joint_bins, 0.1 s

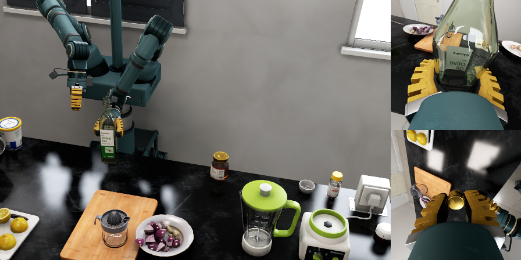R joints -19 47 17 73 -48 55 -64, 671 68 284, 43 6 -90, -81 -41 -41, 26. L joints 9 45 12 128 15 -74 149, 612 165 138, 96 15 -25, 15 -99 0, 59. Torso joints 175. Camera 2154 764 1245, -82 -14 -55, -20 98 5

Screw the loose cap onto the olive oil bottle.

125 127 132 126 124 132 107 13 128 129 128 127 127 128 128 144 128
